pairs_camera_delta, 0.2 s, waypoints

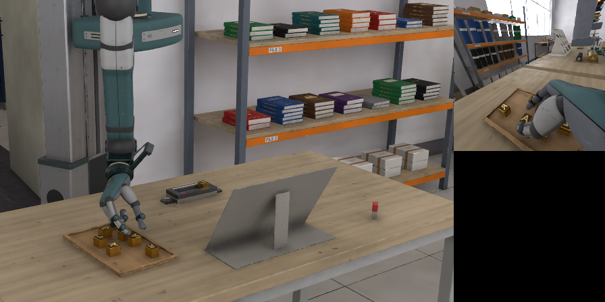R -210 171 1608, 54 81 -23, -63 21 -75, 19, tips 15 24 124, 15 70 126, 6 44 74. Base. Camera 676, 2 -96 -29

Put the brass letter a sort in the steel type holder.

position x=-2 y=+11 z=+2 rotation rx=+0.0 ry=+0.3 rz=+0.1 grip=-1 thumb thumb_x=+0 thumb_y=-1 thumb_z=+0 index index_x=+0 index_y=+0 index_z=+0 middle middle_x=+0 middle_y=+0 middle_z=+0 | base forward=+0 left=+0 turn_left=+0.0
